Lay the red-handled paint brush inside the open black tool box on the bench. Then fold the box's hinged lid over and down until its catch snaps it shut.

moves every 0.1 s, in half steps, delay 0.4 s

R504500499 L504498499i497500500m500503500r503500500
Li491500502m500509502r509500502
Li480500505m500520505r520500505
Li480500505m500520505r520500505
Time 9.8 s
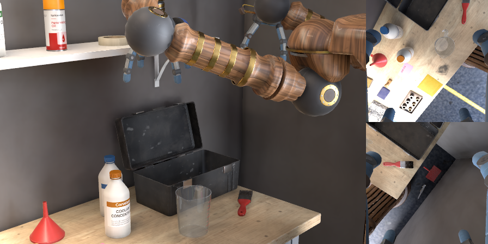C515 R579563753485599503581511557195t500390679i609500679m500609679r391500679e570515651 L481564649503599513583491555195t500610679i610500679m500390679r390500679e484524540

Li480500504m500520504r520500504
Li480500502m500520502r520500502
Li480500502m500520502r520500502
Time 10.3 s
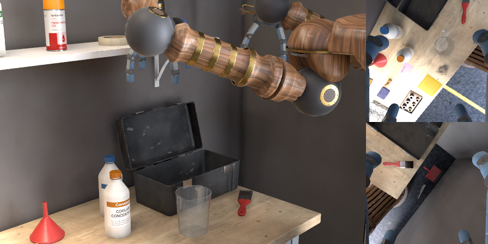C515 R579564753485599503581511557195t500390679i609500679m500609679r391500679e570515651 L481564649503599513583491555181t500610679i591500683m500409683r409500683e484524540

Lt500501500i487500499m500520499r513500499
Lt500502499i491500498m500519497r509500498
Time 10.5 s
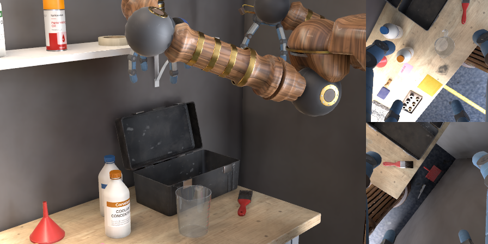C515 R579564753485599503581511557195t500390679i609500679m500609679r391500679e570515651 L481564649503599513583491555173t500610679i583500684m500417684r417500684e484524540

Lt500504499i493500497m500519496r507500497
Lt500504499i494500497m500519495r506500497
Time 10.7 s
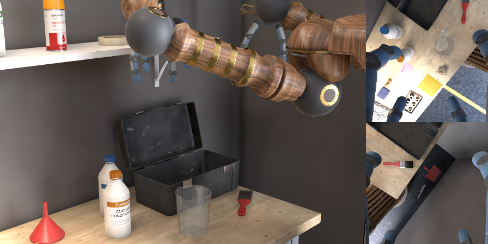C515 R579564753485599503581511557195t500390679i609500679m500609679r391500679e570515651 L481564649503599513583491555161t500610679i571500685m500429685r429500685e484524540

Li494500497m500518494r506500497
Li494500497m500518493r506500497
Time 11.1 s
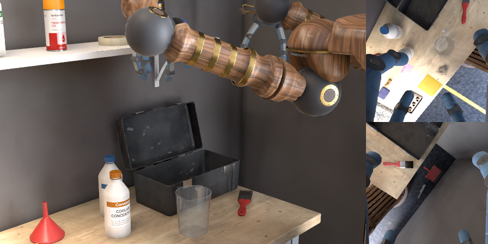C515 R579564753485599503581511557195t500390679i609500679m500609679r391500679e570515651 L481564649503599513583491555138t500613678i555500683m500456682r445500683e484524540

Li498500499m500516491r502500499
L507496500m500515490
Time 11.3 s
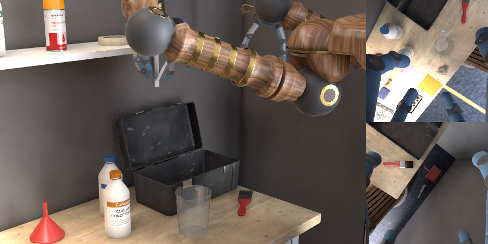C515 R579564753485599503581511557195t500390679i609500679m500609679r391500679e570515651 L481564649503599513583491555131t500615678i552500681m500464680r448500681e484524540

Lm500515489
Lm500514489
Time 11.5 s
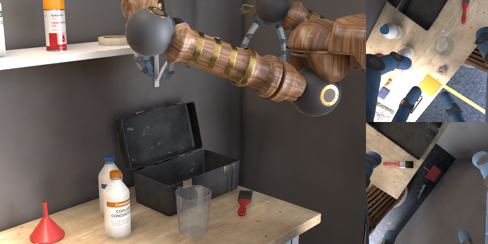C515 R579564753485599503581511557195t500390679i609500679m500609679r391500679e570515651 L481564649503599513583491555118t500615678i549500679m500477674r451500679e484524540

L506502501m500513488
L516522509503496501500m500513487
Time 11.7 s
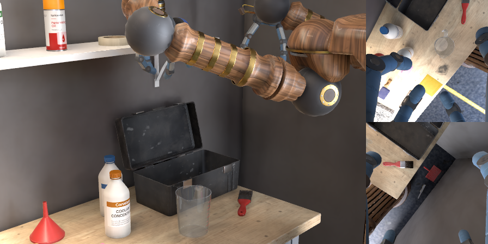C515 R579564753485599503581511557195t500390679i609500679m500609679r391500679e570515651 L481563649503599513583491555111t500615678i548500679m500484670r452500679e484524540

L530546519506490498500m500512487
L542564527508486497500m500511486
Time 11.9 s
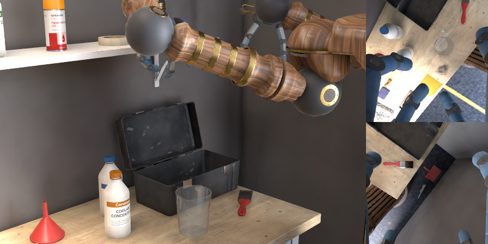C515 R579564753485599503581511557195t500390679i609500679m500609679r391500679e570515651 L482563649503599513583491555102t500615678i547500679m500493663r453500679e484524540

L552574530509486496500m500510486
L556578532509486496500m500509486
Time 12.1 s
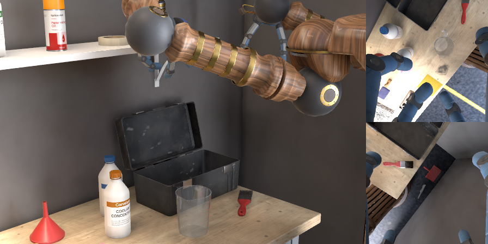C515 R579564753485599503581511557195t500390679i609500679m500609679r391500679e570515651 L482564649503599513583491555094t500615678i547500679m500501657r453500679e484524540

L558578533508484494500m500508485
L558578533510484493500m500507485
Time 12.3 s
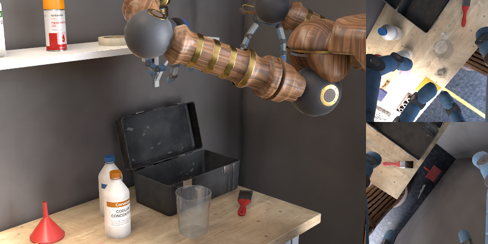C515 R579564753485599503581511557195t500390679i609500679m500609679r391500679e570515651 L484569651503599515581489558086t500615678i547500679m500509649r453500679e483526540

L557580534511486495500m500506485
R504498499 L556580532510486493500m500504487
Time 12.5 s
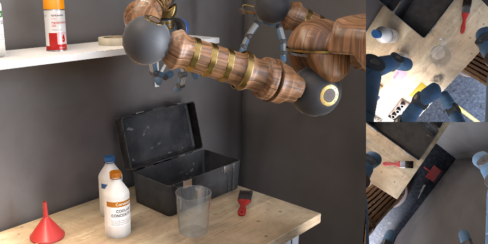C515 R579564753485599503581510557195t500390679i609500679m500609679r391500679e570515651 L490577655503598518577486562080t500615678i547500679m500515640r453500679e482530540

L558578533510484493500m500502491
L558578533510484493500
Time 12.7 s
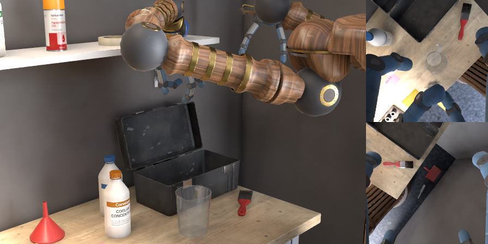C515 R579564753485599503581510557195t500390679i609500679m500609679r391500679e570515651 L497589659504598522572482567074t500615678i547500679m500521629r453500679e479535542

L558580533510486493500
L556580532510486493500m500500499
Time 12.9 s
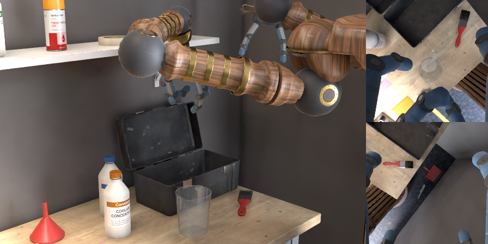C515 R579564753485599503581510557195t500390679i609500679m500609679r391500679e570515651 L501596662504597525569479570071t500615678i547500679m500524623r453500679e479537543

L556580532510484493500
L557580534510484493500
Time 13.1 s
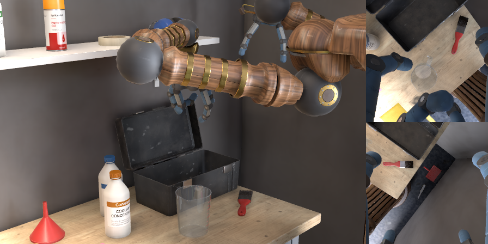C515 R579563753485599503581510557195t500390679i609500679m500609679r391500679e570515651 L507605666505596528564475573069t500615678i547500679m500526616r453500679e477541546

L557580534510486493500
L556580532509486492500
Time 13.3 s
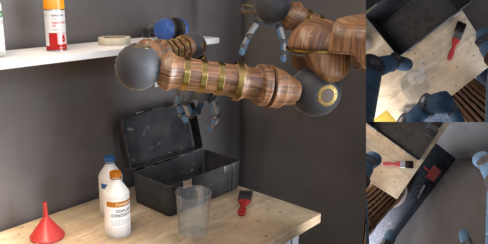C515 R579563753485599503581510557195t500390679i609500679m500609679r391500679e570515651 L514614670506595532559471576069t500615678i547500679m500526614r453500679e475546550

L556580532510486490500
L557580534512486492500
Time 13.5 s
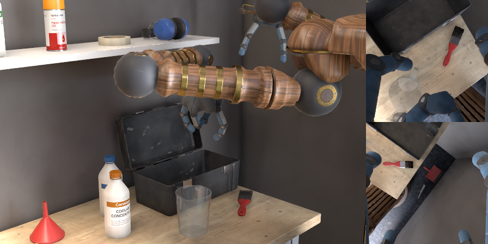C515 R579563753485599503581510557195t500390679i609500679m500609679r391500679e570515651 L519623674506593535553467578069t500615678i547500679m500526614r453500679e474552554

L557580534509484492500
L556580532509484492500
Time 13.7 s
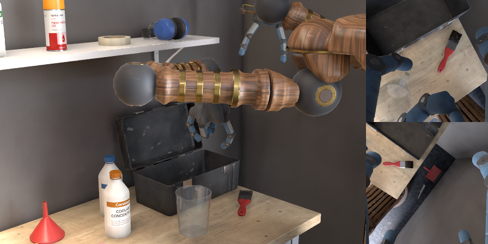C515 R579563753485599503581510557195t500390679i609500679m500609679r391500679e570515651 L525632678507592539547463580069t500615678i547500679m500526614r453500679e473559559

L556582532509486492500
L554582533509486492500
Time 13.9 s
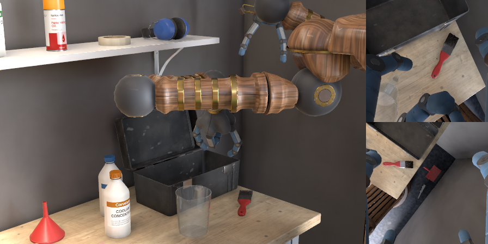C515 R579563753485599503581510557195t500390679i609500679m500609679r391500679e570515651 L531641682508590542541459581069t500615678i547500679m500526614r453500679e473567563

L556580532509486492500
L556582532509486492500
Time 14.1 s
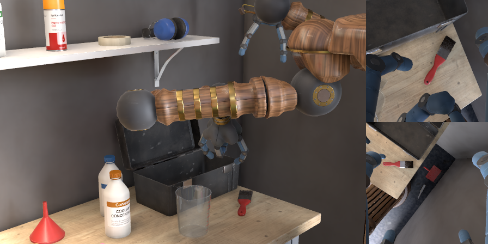C515 R579563753485599503581510557195t500390679i609500679m500609679r391500679e570515651 L539652687509588546533454582069t500615678i547500679m500526614r453500679e474583570

L553578532509486492500
L533550521
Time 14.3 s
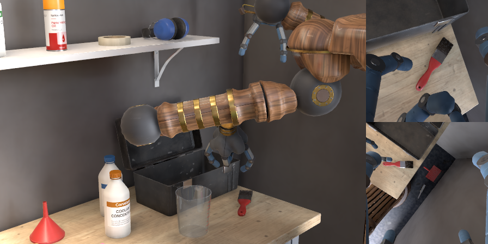C515 R579563753485599503581510557195t500390679i609500679m500609679r391500679e570515651 L543659689509587549529451582069t500615678i547500679m500526614r453500679e475589572

L514516507502498499500
L503502501
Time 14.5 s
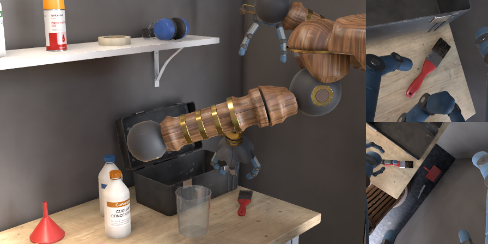C515 R579563753485599503581510557195t500390679i609500679m500609679r391500679e570515651 L549668693510585552522447582069t500615678i547500679m500526614r453500679e479601575

hold
hold
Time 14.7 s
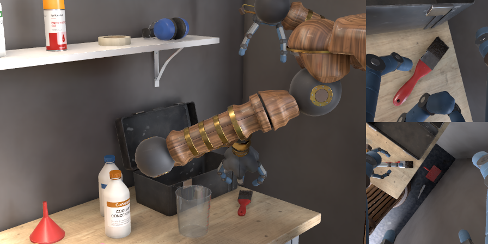C515 R579563753485599503581510557195t500390679i609500679m500609679r391500679e570515651 L556678697510583555515444581069t500615678i547500679m500526614r453500679e485615578

hold
hold
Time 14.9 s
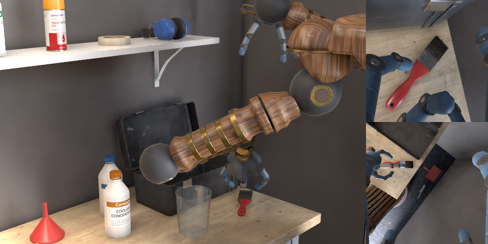C515 R579563753485599503581511557195t500390679i609500679m500609679r391500679e570515651 L557679698510583555515444581069t500615678i547500679m500526614r453500679e485615578

L501500502
hold
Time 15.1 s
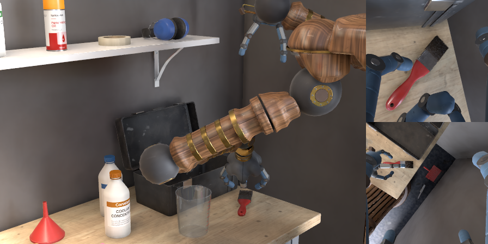C515 R579563753485599503581511557195t500390679i609500679m500609679r391500679e570515651 L557679698510583555515444581069t500615678i547500679m500526614r453500679e485615578

L502498499
hold
hold
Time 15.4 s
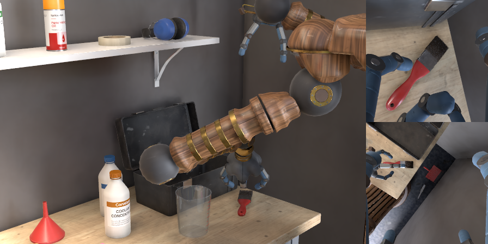C515 R579563753485599503581510557195t500390679i609500679m500609679r391500679e570515651 L556679698510583555515444581069t500615678i547500679m500526614r453500679e485615578

L505518511
L508538523
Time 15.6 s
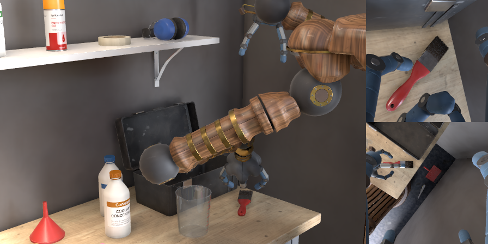C515 R579563753485599503581511557195t500390679i609500679m500609679r391500679e570515651 L556679698510583555515444581069t500615678i547500679m500526614r453500679e485615578

L511552534
L509560538503502501500
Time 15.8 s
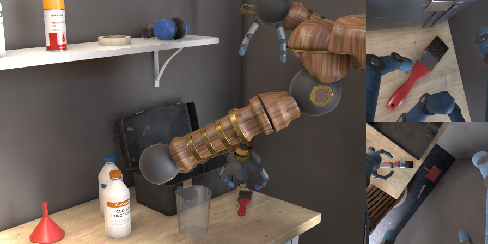C515 R579563753485599503581511557195t500390679i609500679m500609679r391500679e570515651 L556679698510583555515444581069t500615678i547500679m500526614r453500679e485615577

L510558532
L507550522
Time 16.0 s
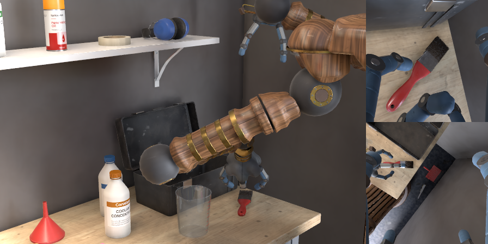C515 R579563753485599503581510557195t500390679i609500679m500609679r391500679e570515651 L557682700510583555515444581069t500615678i547500679m500526614r453500679e487618580

L505540514e512514514
L504530509
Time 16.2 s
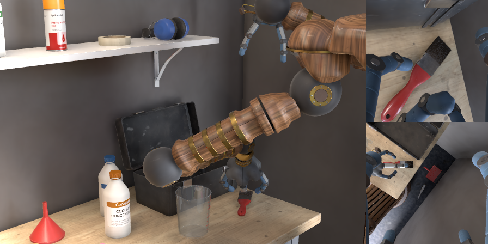C515 R579563753485599503581510557195t500390679i609500679m500609679r391500679e570515651 L557687703510583555515444581069t500615678i547500679m500526614r453500679e488619581

L502522503i501498501r499498501
L502518503i503494503r497493503
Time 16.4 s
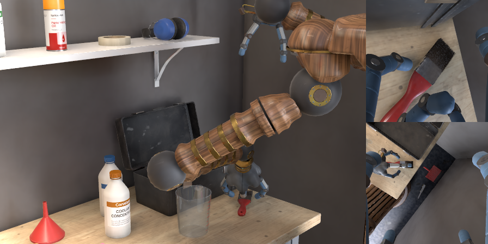C515 R579564754485599503581510557195t500390679i609500679m500609679r391500679e570515651 L558694707511582556516443581069t500615678i547500679m500526614r453500679e490623583

Li503488503r497488503
Li502487503r497487503
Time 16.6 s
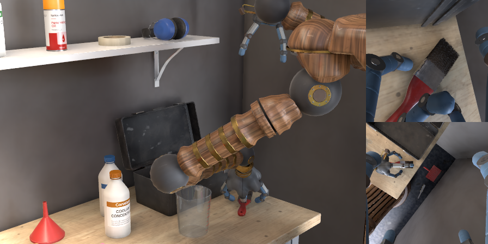C515 R579563753485599503581511557195t500390679i609500679m500609679r391500679e570515651 L558698708511582556516443580069t500615678i546502678m500526614r454502678e492625585

R502500503 L501516504i503487503r496487503
L501506502i504487503r494487503
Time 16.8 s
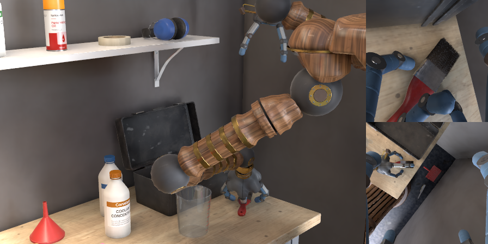C515 R579563753485599503581510557195t500390679i609500679m500609679r391500679e570515651 L559698708511581557516442580069t500615678i546505677m500526614r455505677e492625584

L501496502
L502496499i503499500r497499500
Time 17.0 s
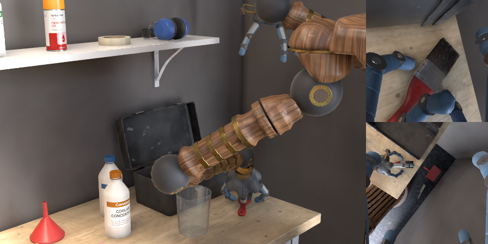C515 R579563753485599503581510557195t500390679i609500679m500609679r391500679e570515651 L559698708511581557516442580069t500615678i546504678m500526614r455504678e492625584

Li505503498r496504499
R505496497 L502502496i507508498r496508498
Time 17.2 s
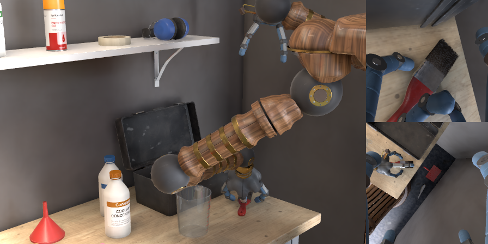C515 R579563753485599503581511557195t500390679i609500679m500609679r391500679e570515652 L559698709511581557516442580069t500615678i545502678m500526614r455502678e492625585

Li506507498r497508498
Li500501500r500501500
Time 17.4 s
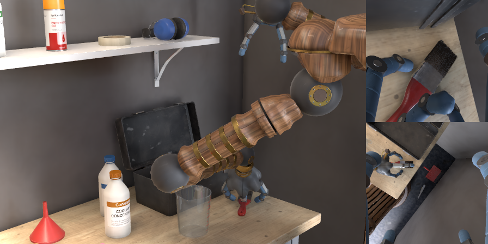C515 R579564754485599503581511557195t500390679i609500679m500609679r391500679e570515652 L559697709511581557516442580069t500615678i545497680m500526614r454497679e492625585

Li497497501r502497501
L504498499
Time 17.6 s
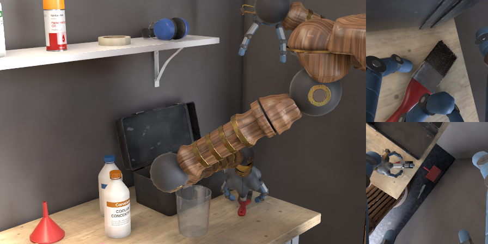C515 R579564754485599503581511557195t500390679i609500679m500609679r391500679e570515651 L558697709511582556516443580069t500615678i546498679m500526614r453499679e492625585

Li497498501r502497501
hold
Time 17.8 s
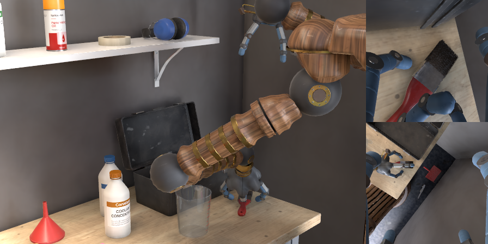C515 R579563753485599503581511557195t500390679i609500679m500609679r391500679e570515651 L558697709511582556516443580069t500615678i551503678m500526614r450504678e492625585

Lr501499500
hold
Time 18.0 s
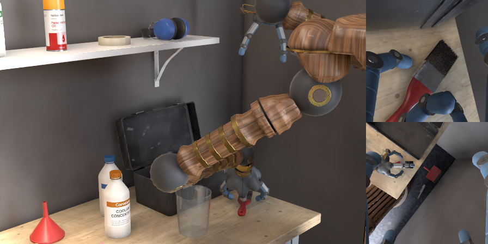C515 R579563753485599503581511557195t500390679i609500679m500609679r391500679e570515651 L558697709511582556516443580069t500615678i550502678m500526614r451503678e492624585

hold
Li492500502r508500502
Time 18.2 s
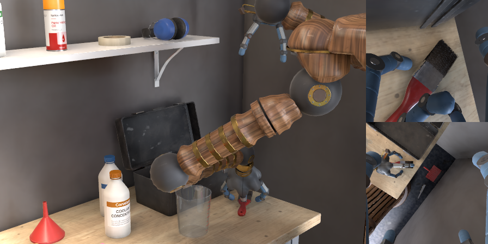C515 R579563754485599503581511557195t500390679i609500679m500609679r391500679e570515651 L558697709511582556516443580069t500615678i548500679m500526614r452500679e492624585

hold
Li492500502r508500502
Li492500501r508500501
Li492500501r508500501
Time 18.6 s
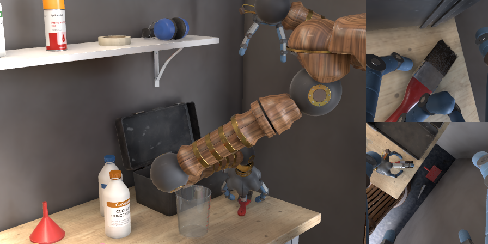C515 R579563753485599503581511557195t500390679i609500679m500609679r391500679e570515651 L559697709511582556516443580069t500615678i546500679m500526614r454500679e492624585

Li492499501r508499501
Li492499501r508498501
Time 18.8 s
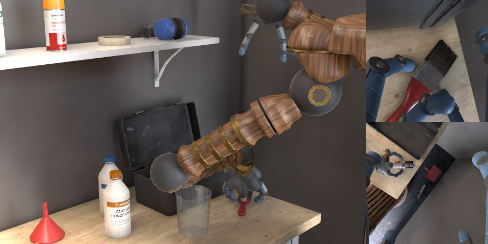C515 R579563753485599503581511557195t500390679i609500679m500609679r391500679e570515651 L559697709511582556516443580069t500615678i541500681m500526614r458500681e492624585

Li492498500r508498500
Li491497500r509497500
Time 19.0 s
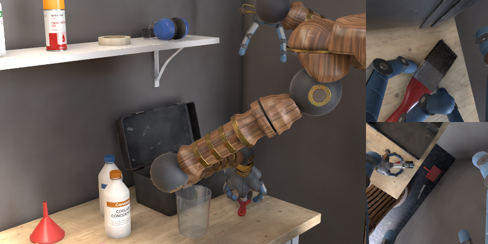C515 R579563753485599503581511557195t500390679i609500679m500609679r391500679e570515651 L559697709511582556516443580069t500615678i537501682m500526614r463501682e492624585

Li489497498r511497498
Li489497497
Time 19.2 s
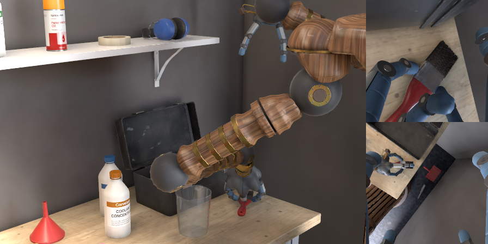C515 R579563753485599503581511557195t500390679i609500679m500609679r391500679e570515651 L559697709511582556516443580069t500615678i534501683m500526614r466501683e492624585

hold
Li489497496
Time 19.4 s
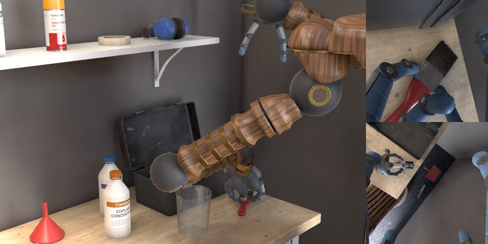C515 R579563753485599503581511557195t500390679i609500679m500609679r391500679e570515651 L559696709511582556516443580069t500615678i533501684m500526614r466501684e492624585

L503510501
L503514501
Lr511497497
L504514502
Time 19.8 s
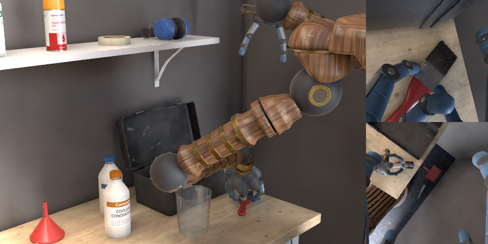C515 R579563753485599503581511557195t500390679i609500679m500609679r391500679e570515651 L559696709511582557516442580069t500615678i533500685m500526614r467500685e492624585

hold
Li489496497r510496497
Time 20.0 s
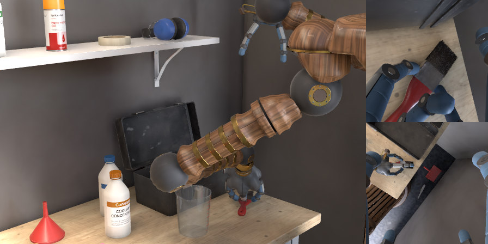C515 R579563753485599503581510557195t500390679i609500679m500609679r391500679e570515651 L559696709511582557516442580069t500615678i533501685m500526614r467501685e492624585

Li489497495r512497495
Li487498497r513498497
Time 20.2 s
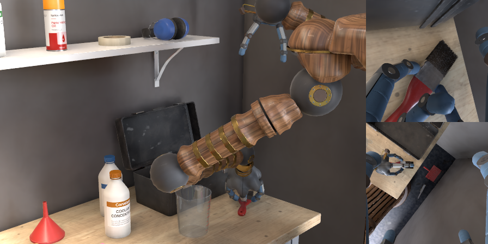C515 R579563753485599503581510557195t500390679i609500679m500609679r391500679e570515651 L559696708511582557516442580069t500615678i533501685m500526614r468501685e492624585

hold
hold
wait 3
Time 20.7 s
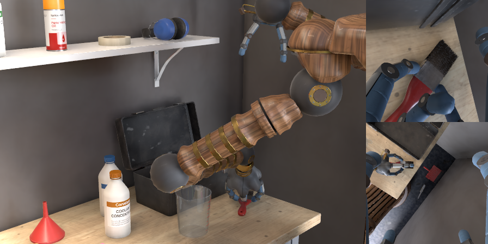C515 R579563753485599503581510557195t500390679i609500679m500609679r391500679e570515651 L559696708511582557516442580069t500615678i533502685m500526614r468502685e492624585

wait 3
L502492503
L502466503
L504434502r513499496
L503410501i488501497e475450517
